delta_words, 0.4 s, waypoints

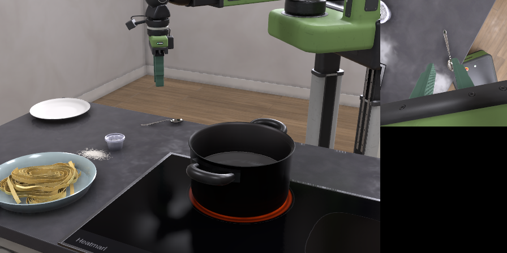R -97 476 1485, 0 100 0, -16 0 99, 34. Camera 624, 0 39 92, 100 0 0

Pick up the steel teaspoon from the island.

R down 107 away 3 tipaway 0
